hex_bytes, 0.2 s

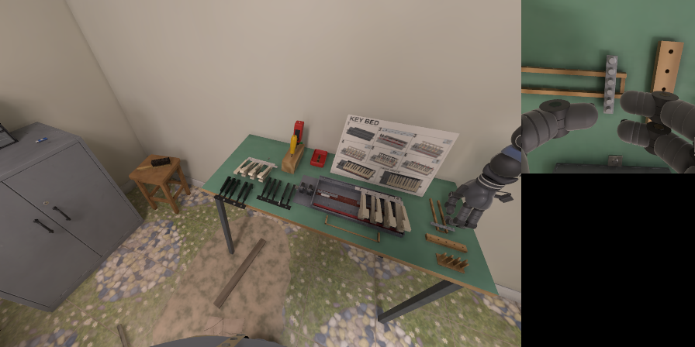R 718 636 425, -1 100 0, -41 -1 -91, 18, tips 0 -21 159, 15 20 160, -15 20 161. Base. Camera 704, -1 69 73, 100 1 0

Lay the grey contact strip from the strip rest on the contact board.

8397FA855800800800E13800800800800800800800800800800800800
